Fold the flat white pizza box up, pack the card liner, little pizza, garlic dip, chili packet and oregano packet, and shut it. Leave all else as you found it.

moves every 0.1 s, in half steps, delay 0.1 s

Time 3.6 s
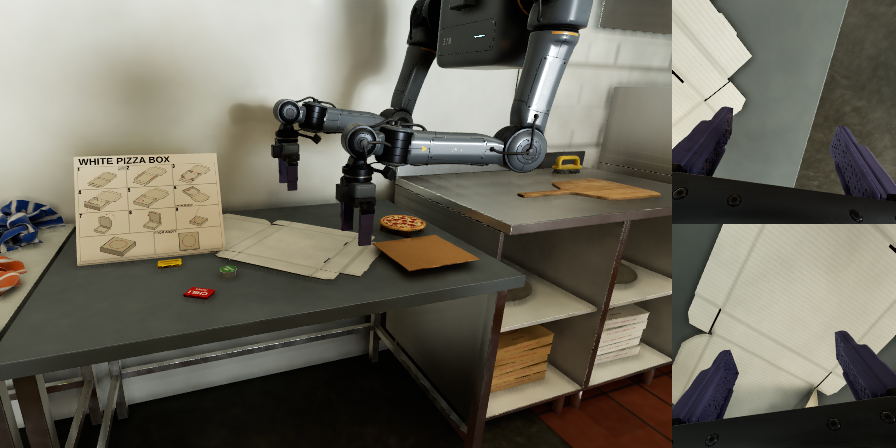C518 R464570557500600500536500407094e547525592 L513579474500600500535500406094e602528485

hold
R500494500 L500494500
R500480500e500482500 L500480500e500482500
R500464500e500464500 L500464500e500464500
R498456499e500456500 L498458499e500456500
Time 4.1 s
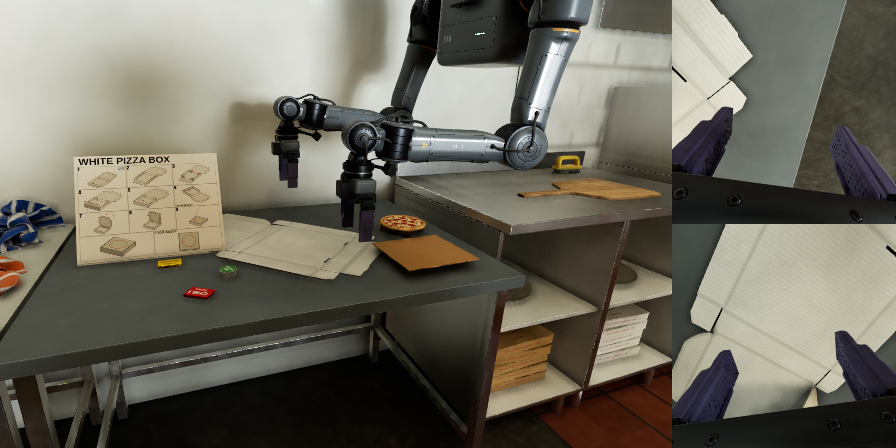C518 R464567557500600500536500407094e547524592 L513576474500600500535500406094e602527485

R500460500e500458500 L500460500e500458500
R500468500e500462500 L500468500e500462500
R500484500e500478500 L500484500e500478500
hold
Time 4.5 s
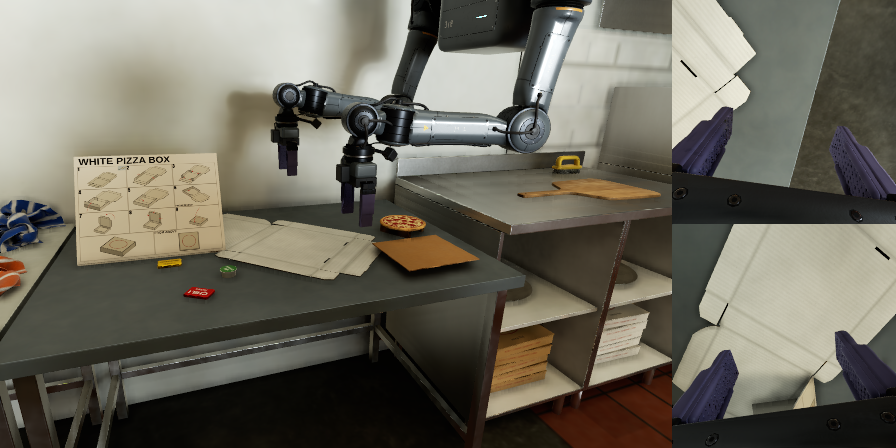C518 R464559557500600500536500407094e547514592 L513569474500600500535500406094e602517485

hold
hold
hold
R541518511500500500460 L530512529500500500486
R581536522500500500460 L561524560
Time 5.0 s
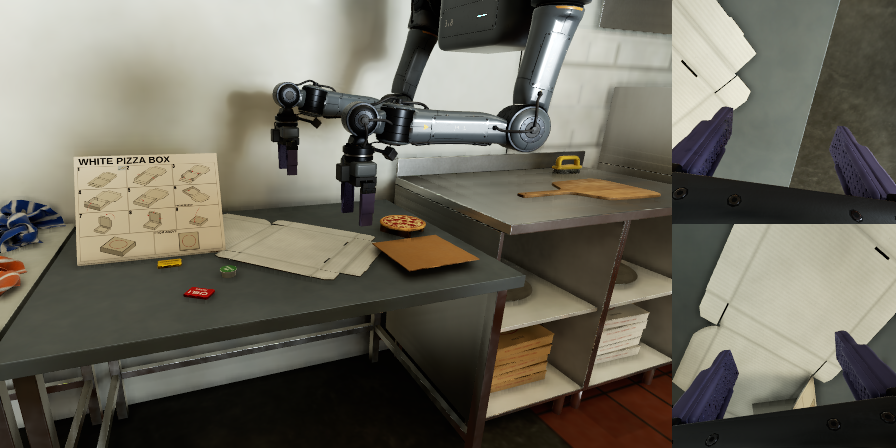C518 R464558557500600500536500407094e547514592 L513568474500600500535500406094e602517485

R604546530500500500460 L580534573
R594542527500500500460 L571530569
R589538524500500500460 L563528565
R592540527500500500460 L567530566
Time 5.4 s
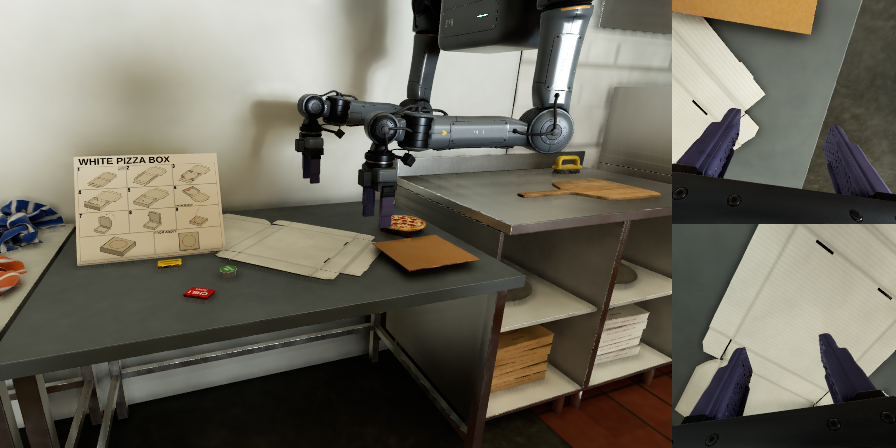C518 R483567562500600500536500407059e565517600 L527574488500600500536500407080e618518486

R594542527500500500460 L571530569
R593542525500500500460 L569528568
R593540525500500500467 L567530568
R594540527 L569530568
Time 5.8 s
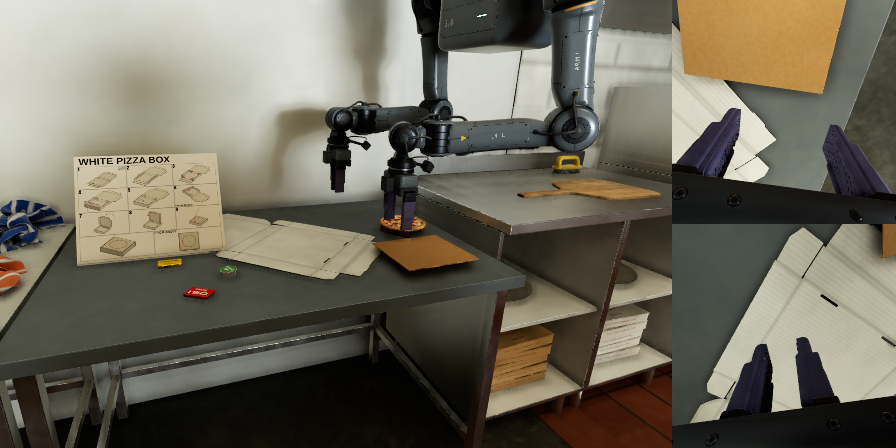C518 R502575567499600500536500407026e584516610 L540580501500600500535500406080e630516483

R592542527 L569530568
R591542524 L564526563
R590540526 L538516537
R587536523 L511504511
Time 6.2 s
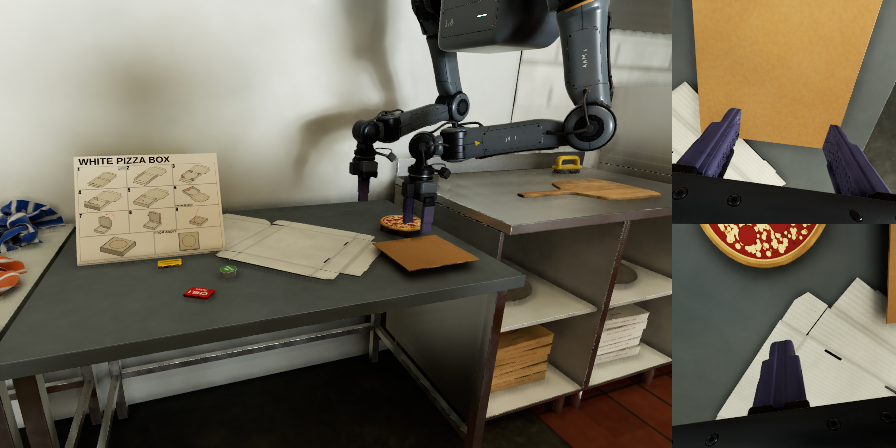C518 R525585573499600500535500407000e600510620 L558587518500600500536500407080e636514477

R552522514
hold
R498500499
hold
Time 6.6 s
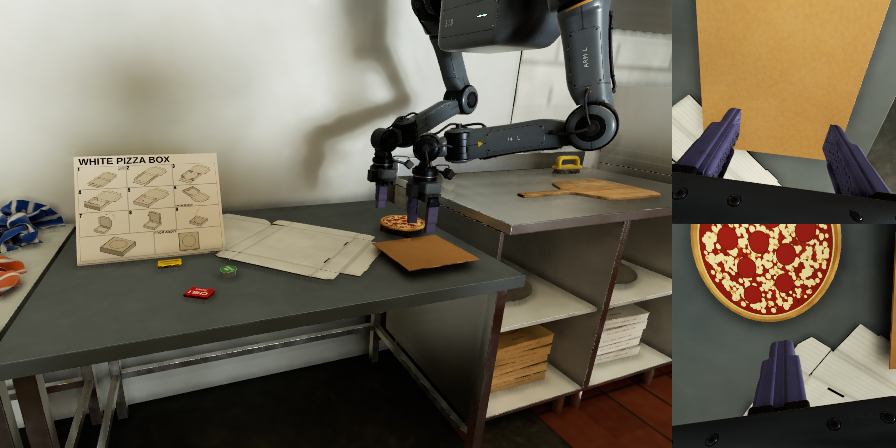C518 R537591577499600500536500407000e607505626 L559588519500600500535500407080e636514476

hold
B504502494
B510505483
B518508472
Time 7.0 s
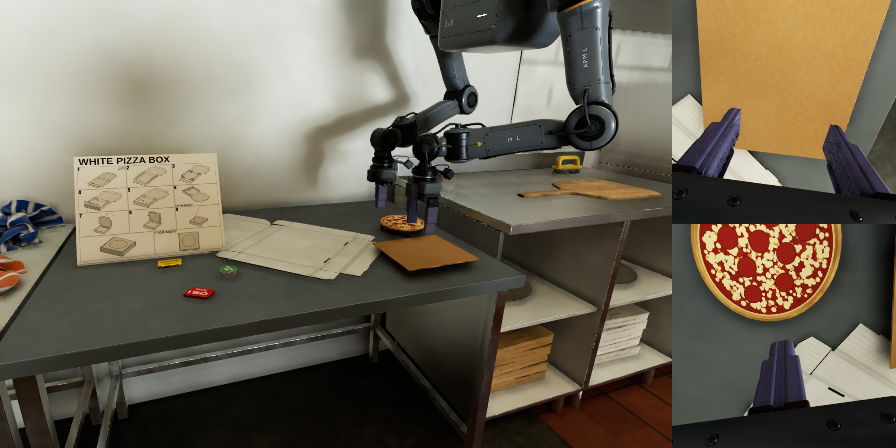C518 R537591577500600500535500406000e607506625 L559588519500600500535500406080e635514476

B525510461
B531513451
L498500500 B537515443
B541517436
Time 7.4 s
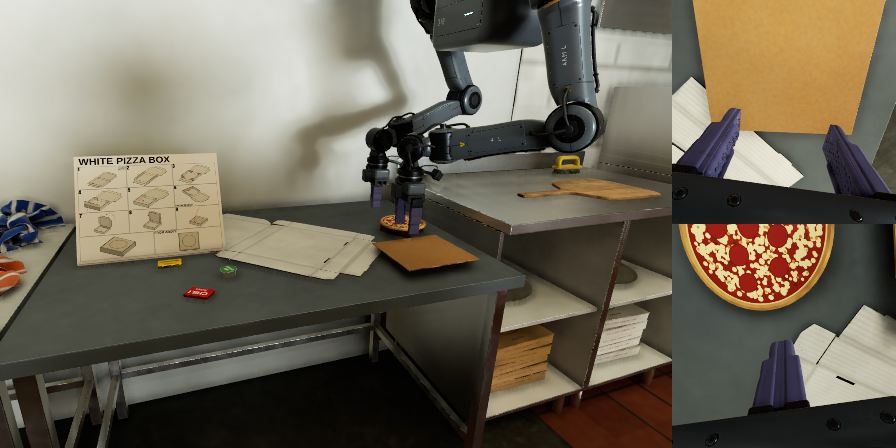C518 R532590576500600500524500403000e608505616 L547588517500600500524500403080e618514465

B545517430
B547518426
B548519425
B548519425
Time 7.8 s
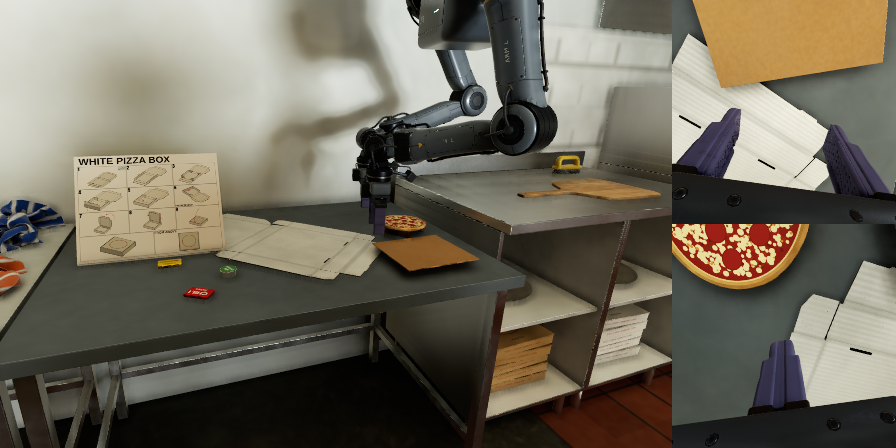C518 R524590577500600500503500400000e606505600 L525588515500600500503500400080e584514449

B547518426
B545517430
B541516436
B536514443
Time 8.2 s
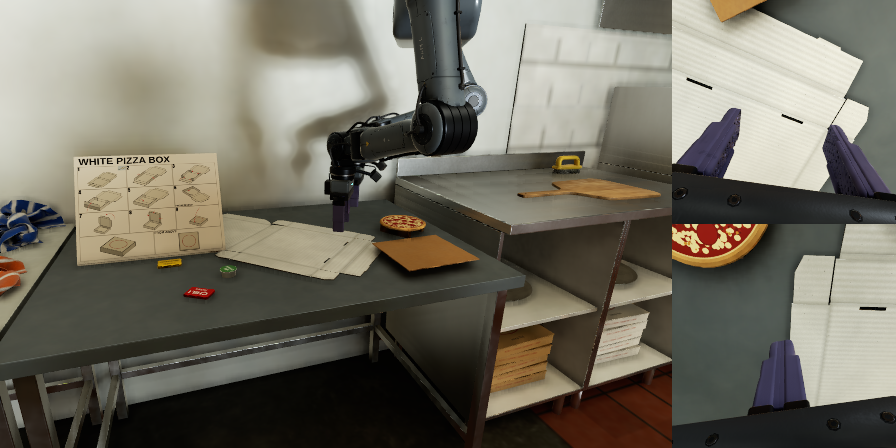C518 R514590579499600500480500402000e600506583 L502588519500600500480500402080e545514442

B531512451
B525510461
B518508471
B510505483
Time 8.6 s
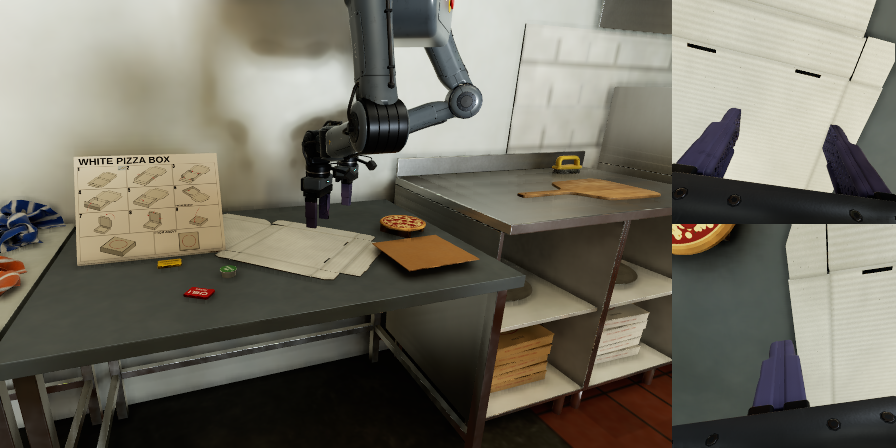C518 R509590582500600500466500406000e594506573 L489588524500600500466500406080e517514442

B504502494
hold
hold
hold
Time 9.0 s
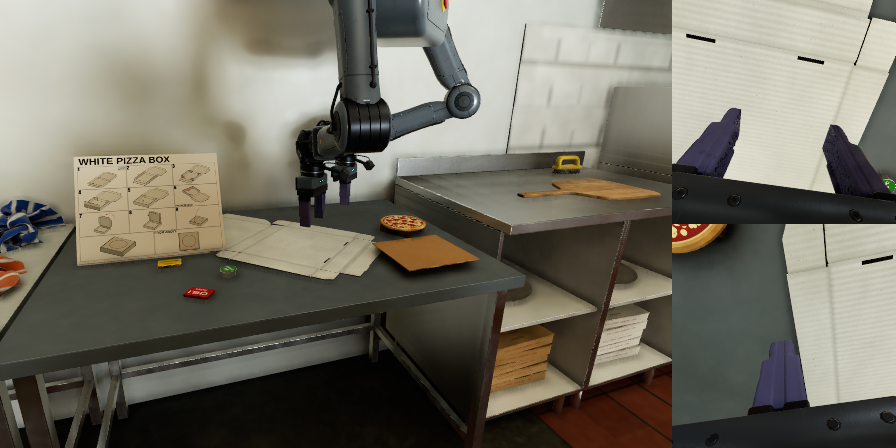C518 R508591583500600500462500407000e593506571 L485588526500600500462500408080e512514443

R500504500 L500506500
R498528501 L496534502
R496554502 L495564503
R496564502 L496576502
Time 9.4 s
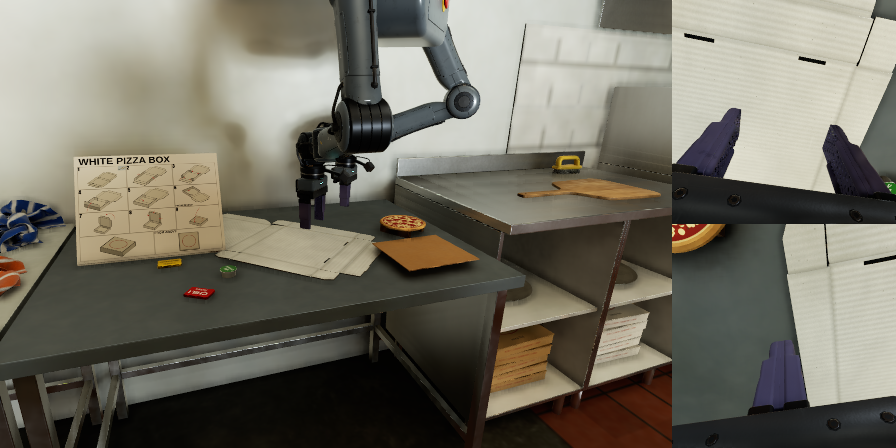C518 R508593583500600500462500407000e592506571 L485591526500600500462500407080e513514444

R498562501 L500574500
R500556500 L500562500
R500546500 L500548500
R501532502 L500534500
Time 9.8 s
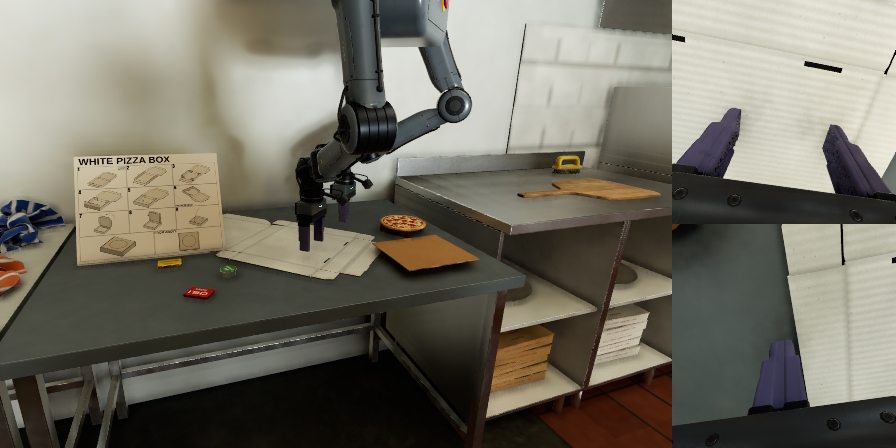C518 R508607583500600500462500407000e586509569 L484607527500600500462500408080e515515450

R500520500 L500522500
R500514500 L500514500
R500510500 L499512498
R500504500
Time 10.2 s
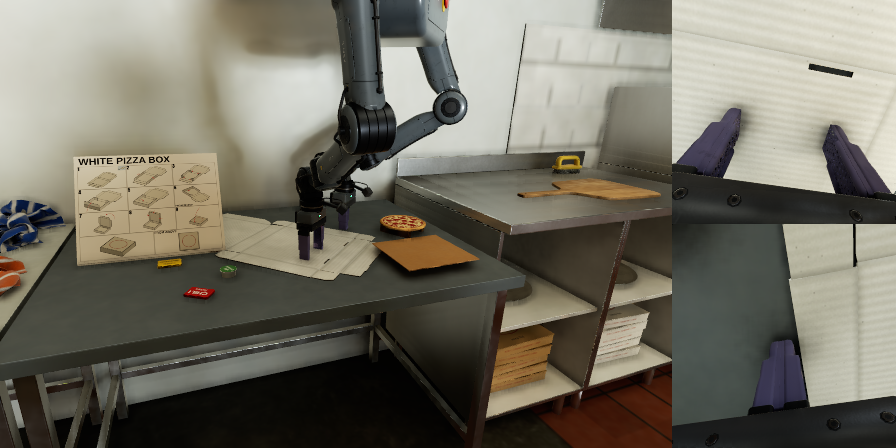C518 R508613584500600500462500407000e583510569 L484612527500600500462500407080e515516453

hold
hold
hold
hold
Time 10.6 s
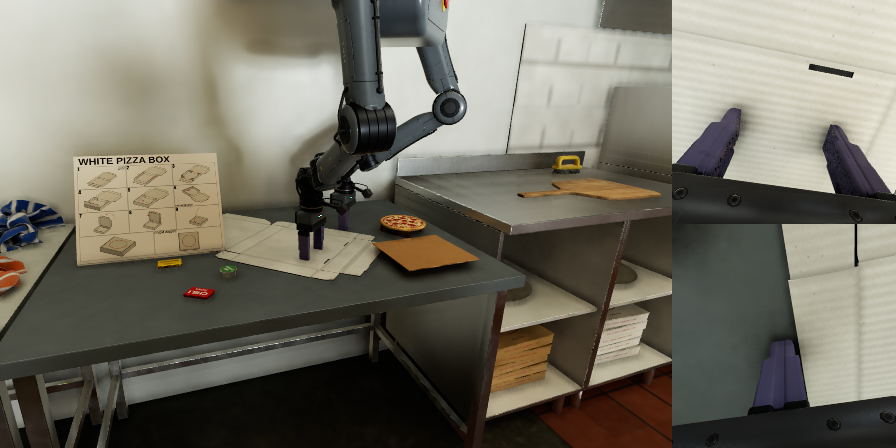C518 R508613583500600500462500407000e583510569 L484613527500600500462500407080e515516453

Re500500509
Re505502527
R499500503e506502540
Re505500543
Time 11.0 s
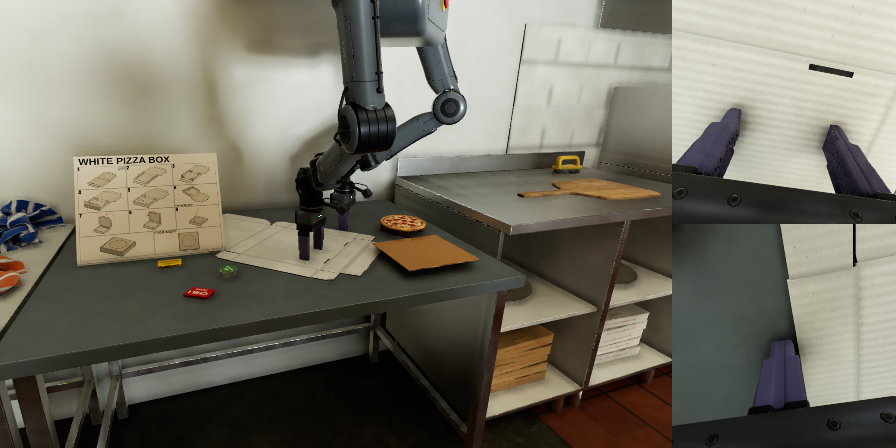C518 R508613583500600500462500407000e584510572 L484613527500600500462500407080e515516453

R499500498e501500536 L499510498
R497502490e497502520 L499512498
R493502488e496502505
R494500485e495502498
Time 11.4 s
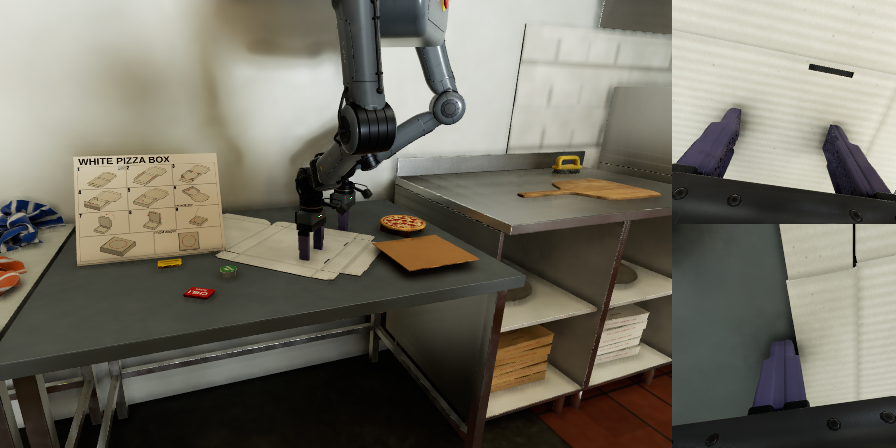C518 R507613583500600501462501408000e584510580 L484613527500600500462500407080e515516453

R495496487e499500498
R495484487
R493472483
R491464480
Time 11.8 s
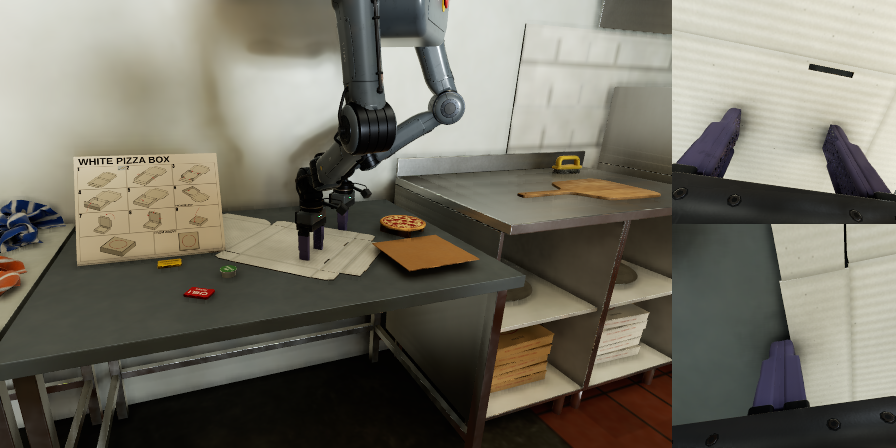C518 R507612582500600501462501408000e584510580 L484613527500600500462500407080e515516453

R494470485
R505490509
R510514524
R509532520
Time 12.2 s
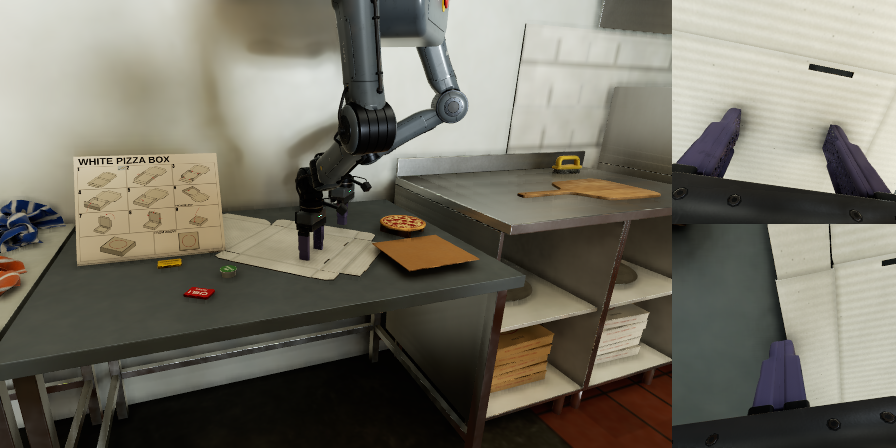C518 R507607581500600501462501407000e587509580 L484613527500600500462500407080e515516453

R498534501
R492516486
R491496480
R492476481
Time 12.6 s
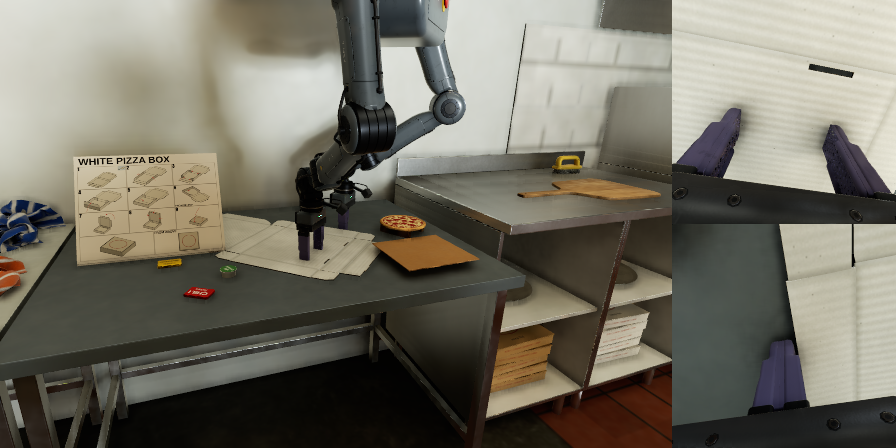C518 R507613582500600500462500407000e584510579 L484613527500600500462500407080e515516453

R490462476
R486458465
R480460454
R476470442
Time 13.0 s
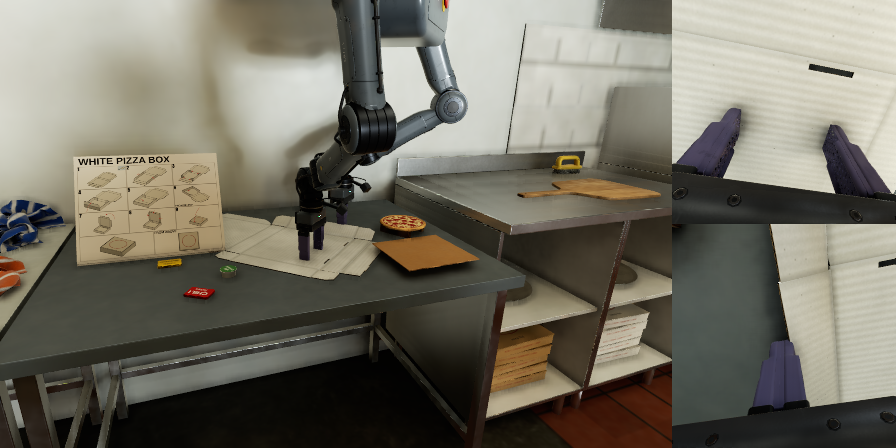C518 R506606579500600502462502408000e586509580 L484613527500600500462500407080e515516453

R473486437
R473504437
R478518446
R484528457
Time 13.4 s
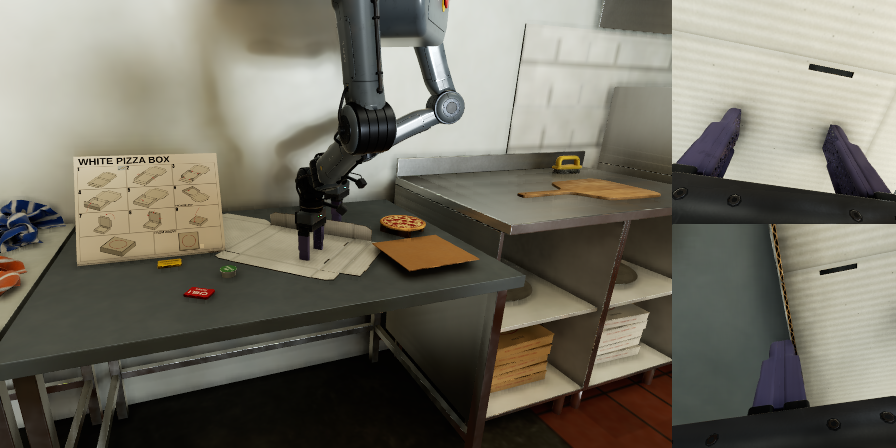C518 R501602568500600501462501408000e582511582 L484613527500600500462500407080e515516453

R487534466
R490534478
R494534485
R495536487
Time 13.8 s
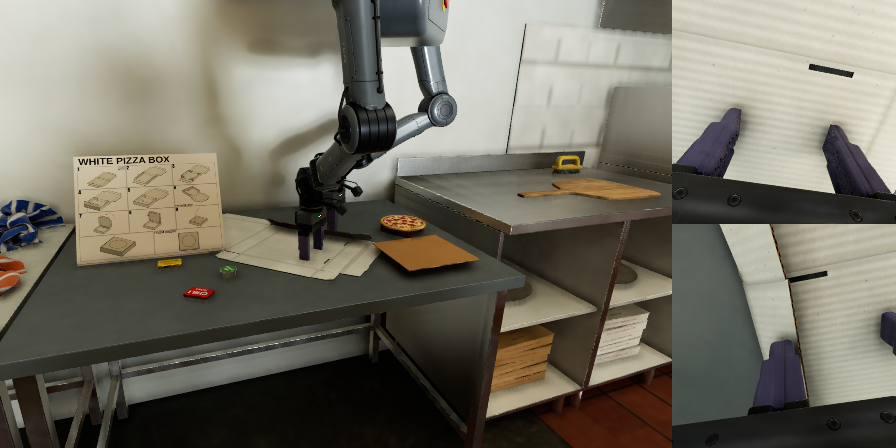C518 R498607561500600501462501408000e577513581 L484613527500600500462500407080e515516453

R497536490
R497534490
hold
hold
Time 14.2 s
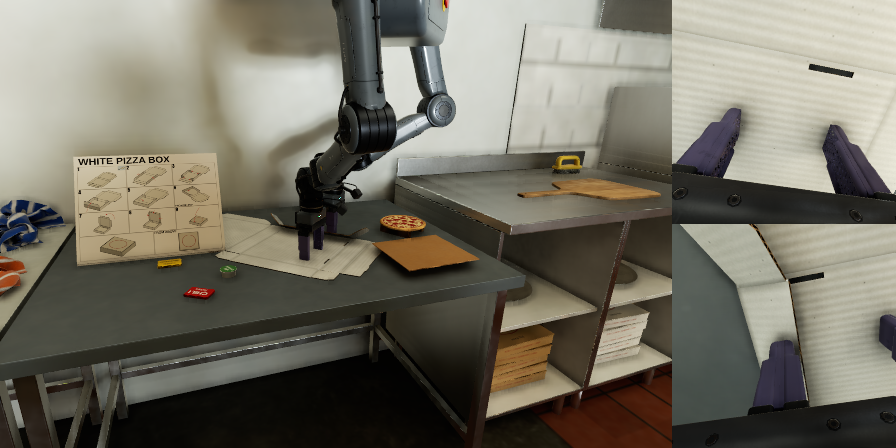C518 R498608561500600500462500407000e576513580 L484613527500600500462500407080e515516453

hold
hold
hold
hold
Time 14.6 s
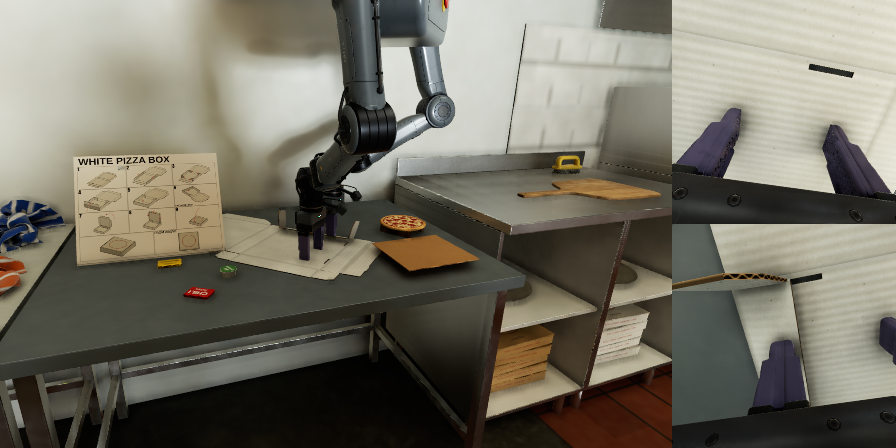C518 R498610560500600500462500407000e576514579 L484613527500600500462500407080e515516453

hold
hold
R506504503496500502500
R522470520485500506500
R544450540477502508500e583464447
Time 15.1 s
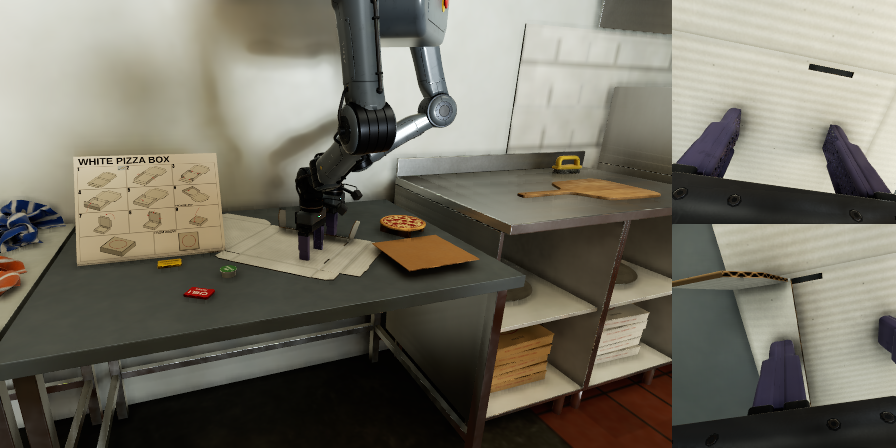C518 R498608561498600497462497407000e577513579 L484613527500600500462500407080e515516453

R568470555478500510500e572458427
R580502552478500510500e544464422
R591530531475500509500
R586540504480500509500
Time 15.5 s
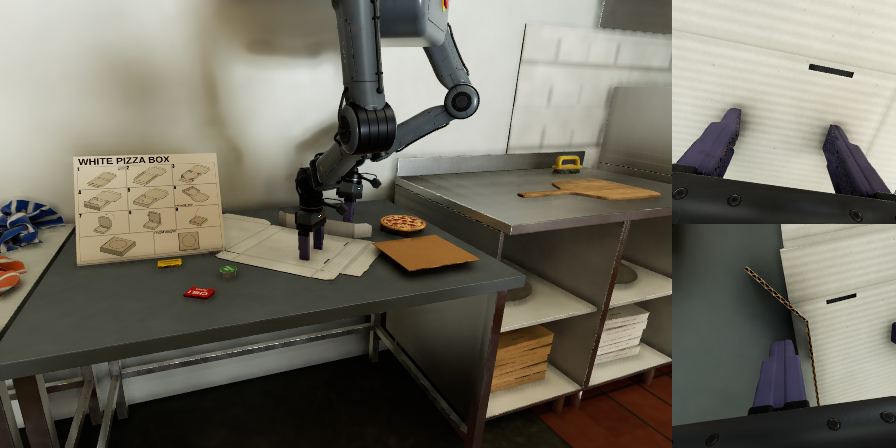C518 R513604571491597479463477410000e591505564 L484613527500600500462500407080e515516453

R566532471489500506500
R541520453500500500500
R517508448507500496500
R501502452512500493500
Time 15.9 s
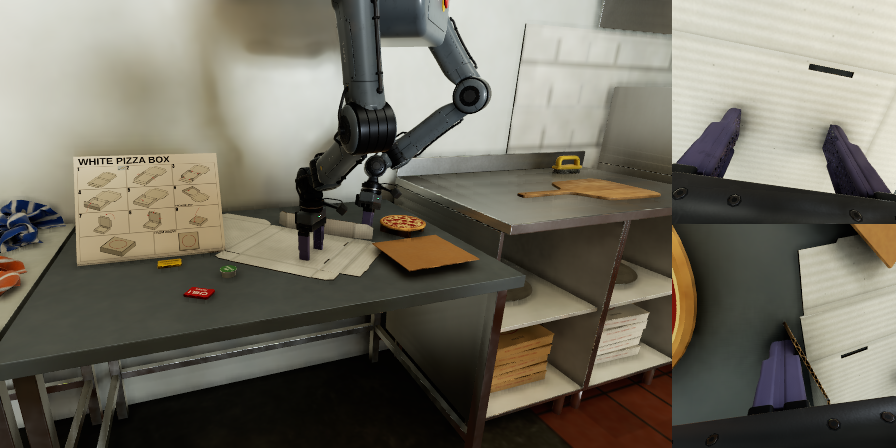C518 R526610564489596473463471412000e596501559 L484613527500600500462500407080e515516453

R492500459515500494500
R483500464515500494500
R469500467515500494500
R455500472515500494500
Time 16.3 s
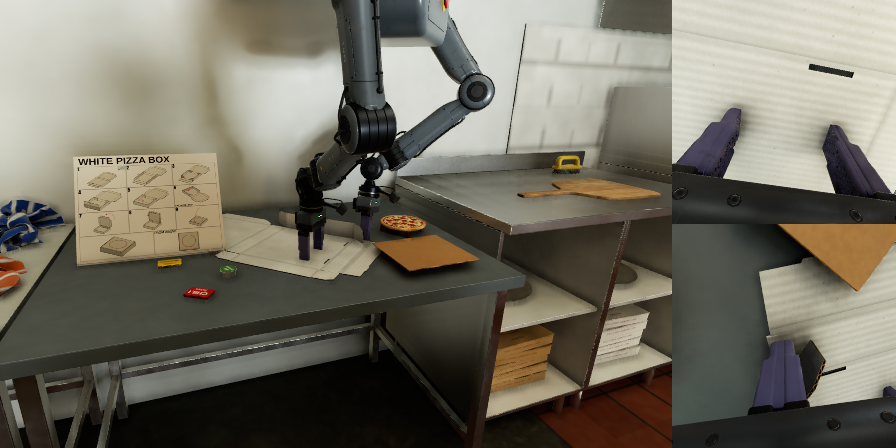C518 R523610554493598484462483409000e598500560 L484613527500600500462500407080e515516453

R444498484515500494500
R440500502517500493500
R443500521517500493500
R463488524513500495500
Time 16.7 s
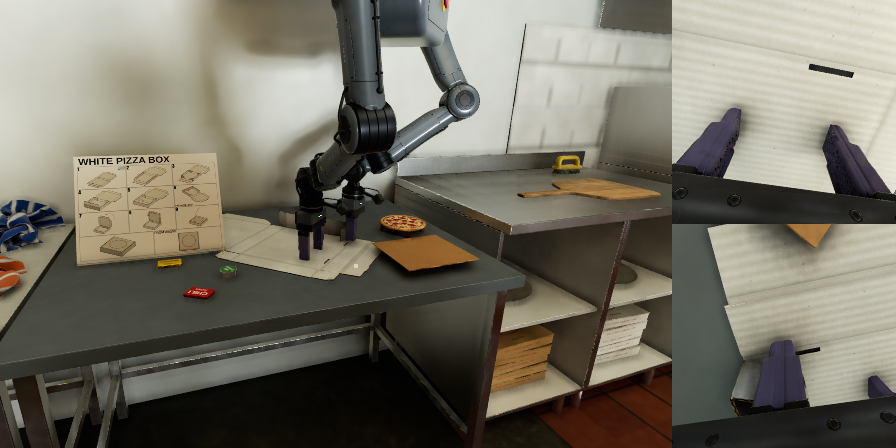C518 R511610552498600496462495408000e589507565 L484613527500600500462500407080e515516453

R507462501
R531446481
R511446483
R485456492
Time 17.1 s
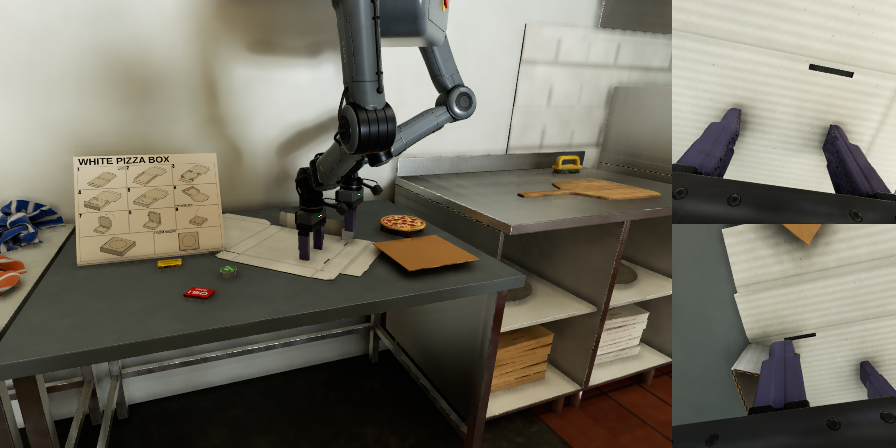C518 R512601552500600500462500408000e588508572 L484613527500600500462500407080e515516453

R485478497
hold
hold
hold
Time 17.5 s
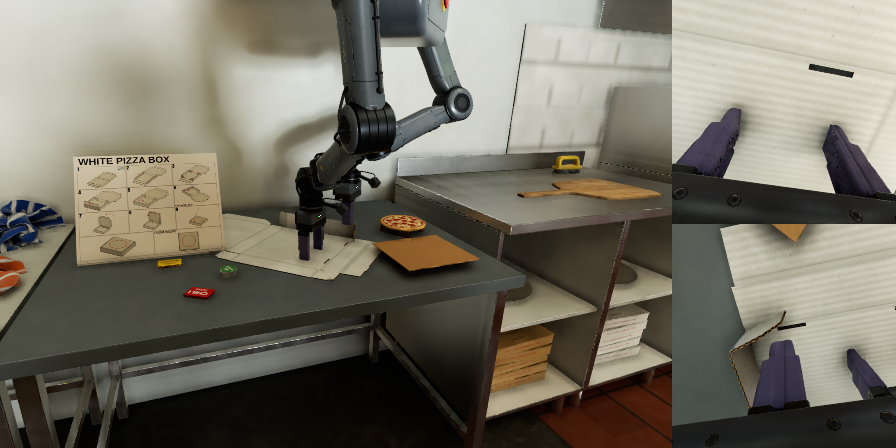C518 R510597551500600500462500408000e587509575 L484613527500600500462500407080e515516453

hold
hold
R496496518500500500530
R492492536
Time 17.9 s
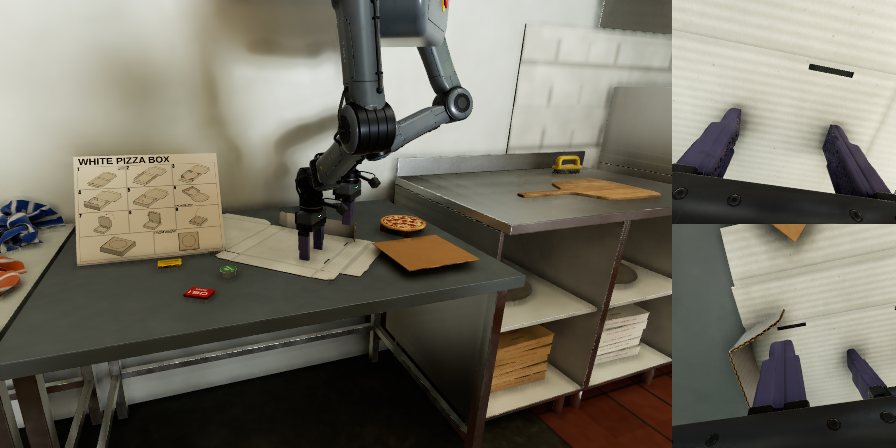C518 R510597551500600500462500408000e587509575 L484613527500600500462500407080e515516453

R492494545
R492500545
R491508543
R491516539
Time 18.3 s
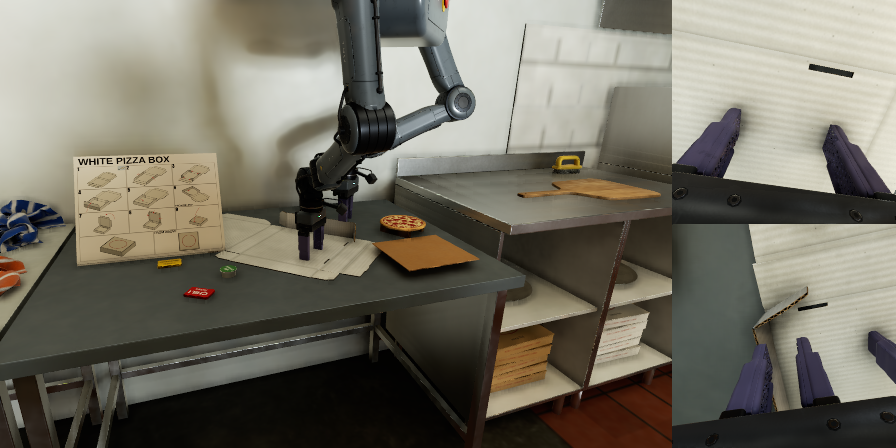C518 R508596560500600500462500408026e589508575 L484613527500600500462500407080e515516453

R495530525
R498540510
R500544504
R499544503
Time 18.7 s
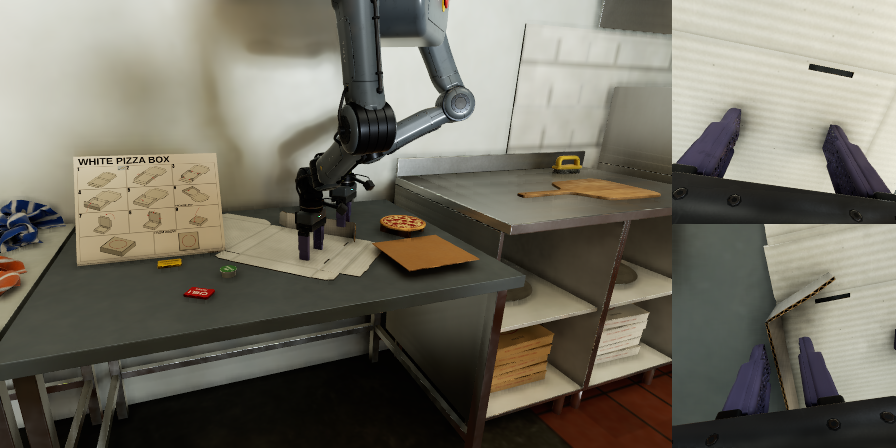C518 R507604565500600500462500408030e587508570 L484613527500600500462500407080e515516453

R499538503
R498530501
R500518500
hold
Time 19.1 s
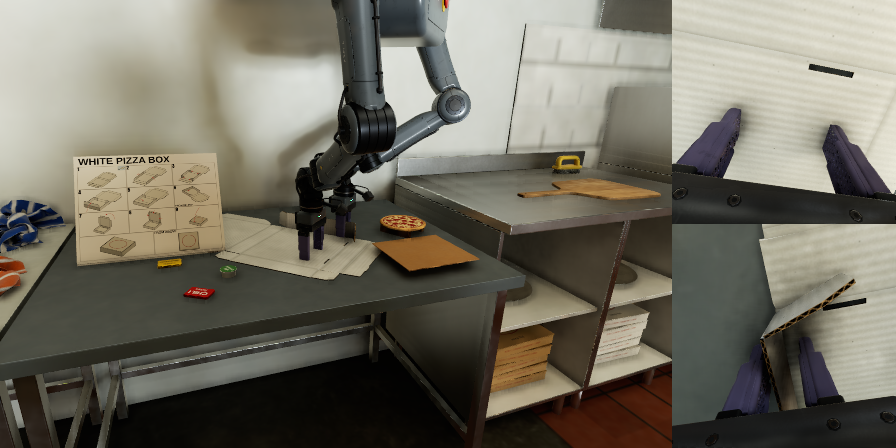C518 R507612565500600500462500408030e584509567 L484613527500600500462500407080e515516453

hold
R501498502500500500470
hold
hold
hold
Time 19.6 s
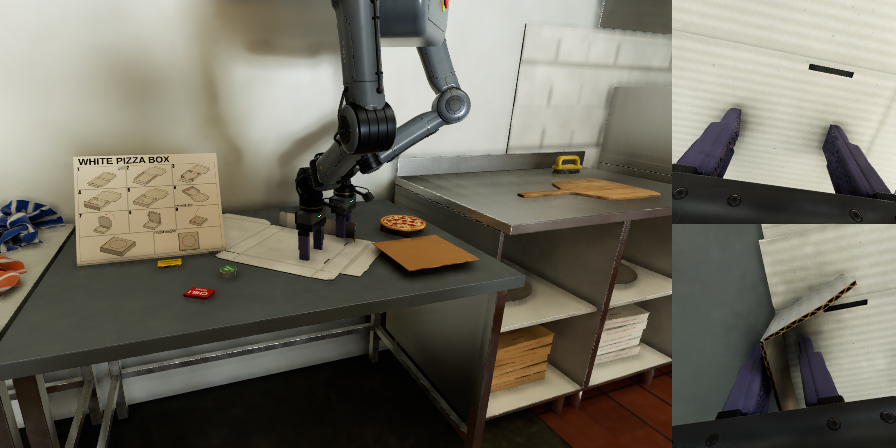C518 R507612565500600500462500408029e584509567 L484613527500600500462500407080e515516453

hold
hold
L499506498498502501460
L495474498496514505460
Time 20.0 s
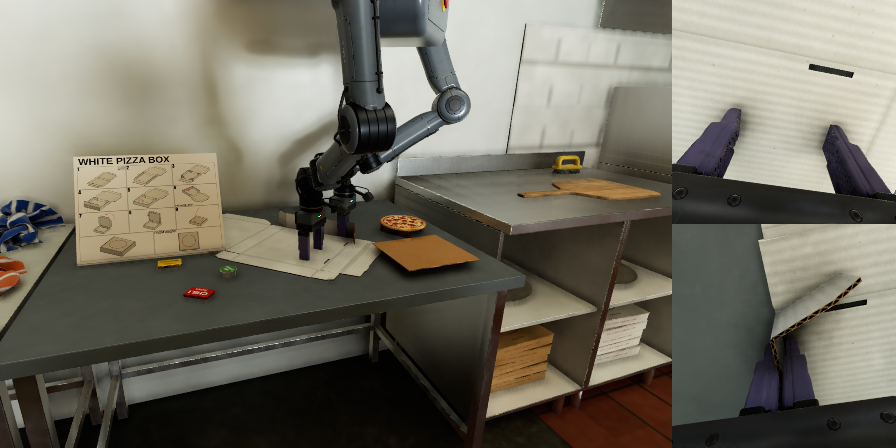C518 R507612565500600500462500408007e584509567 L484613527500600500462500407080e515516453

L484440500493528508460
L456444503491534509460
L427470507491534509460
L411488511491534509460
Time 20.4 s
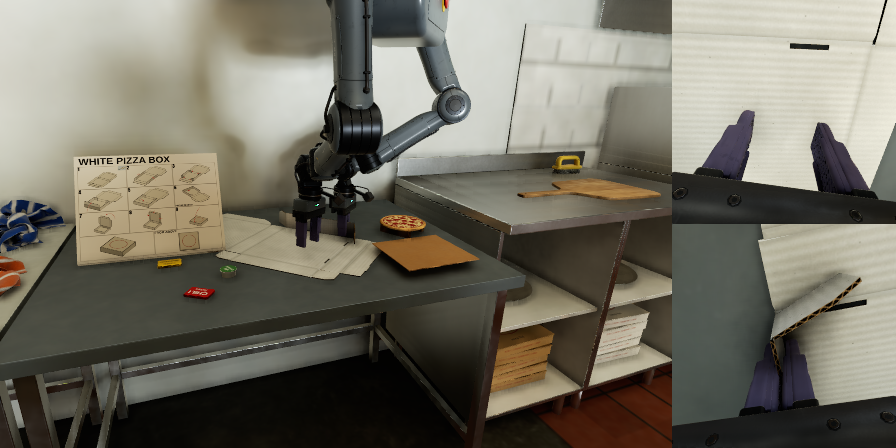C518 R507612565500600500462500408007e584509567 L479604527495600496447494416049e507516449

L405498510490534510460
L405502510490534510500
L406502511491534509500
L406500511491532509500
